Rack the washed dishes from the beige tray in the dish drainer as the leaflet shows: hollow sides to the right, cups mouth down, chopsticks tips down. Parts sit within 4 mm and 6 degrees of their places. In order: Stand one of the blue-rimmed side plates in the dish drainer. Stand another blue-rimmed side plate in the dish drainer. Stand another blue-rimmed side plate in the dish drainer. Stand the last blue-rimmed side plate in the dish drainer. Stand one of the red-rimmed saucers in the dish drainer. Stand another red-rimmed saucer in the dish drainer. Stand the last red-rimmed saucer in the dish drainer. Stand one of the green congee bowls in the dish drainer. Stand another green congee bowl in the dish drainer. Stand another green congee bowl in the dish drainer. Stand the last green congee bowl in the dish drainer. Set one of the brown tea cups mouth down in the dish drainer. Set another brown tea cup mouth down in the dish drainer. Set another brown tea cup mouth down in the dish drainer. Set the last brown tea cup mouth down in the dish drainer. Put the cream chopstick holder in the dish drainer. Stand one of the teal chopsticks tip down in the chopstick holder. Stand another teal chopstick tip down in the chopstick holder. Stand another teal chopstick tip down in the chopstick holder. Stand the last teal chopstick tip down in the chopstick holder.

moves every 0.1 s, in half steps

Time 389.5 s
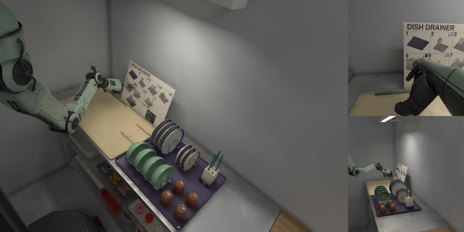C539 R427706553478585549590499543048t520511649i519602650m508553589r487549579e407666424

R452540555483476503500
R465536543483478503500
R477534531484478501500
R486532525486480502500
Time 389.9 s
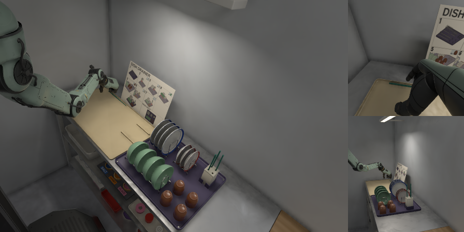C539 R418715563469590532581507558048t520510649i519602650m508553589r487549579e407655438

R495522515490486502500
R500508504495494502500
hold
hold
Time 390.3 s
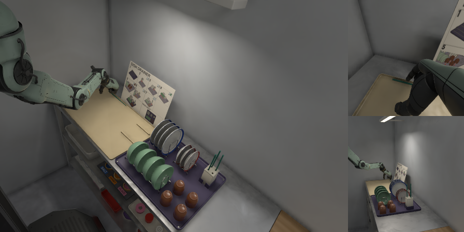C539 R417718564466591525577512563048t520510649i519602650m508553589r487549579e408650443

hold
R502500501
hold
R502500501
